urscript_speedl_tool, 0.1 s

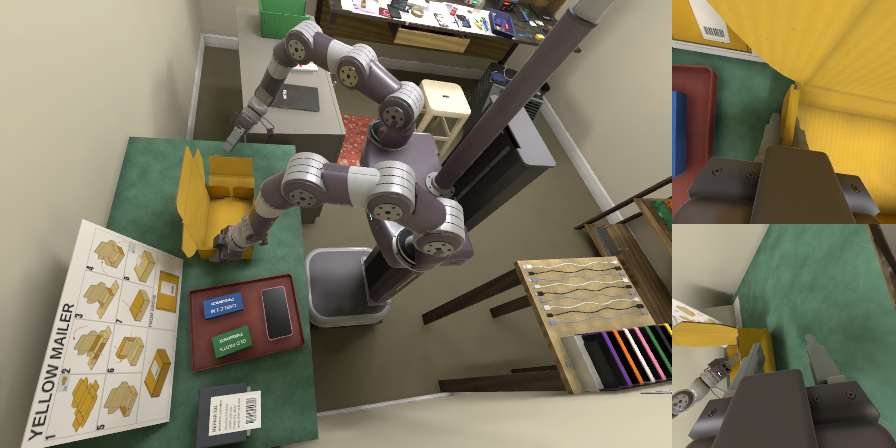R -203 864 761, -50 56 -66, -7 73 68, 60. L -182 922 375, -54 84 -5, -11 -1 99, 14. Base. Camera 946, 18 85 49, 98 -21 0

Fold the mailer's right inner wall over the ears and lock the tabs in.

speedl(in_tool([-0.115, -0.101, 0.156, 0.35, 0.00, 0.18]), a=5) # right
rq_move(92) # right
speedl(in_tool([0.000, 0.000, 0.000, 0.00, 0.00, 0.00]), a=5) # left
rq_move(222) # left
set_base([0.000, 0.000, 0.00])
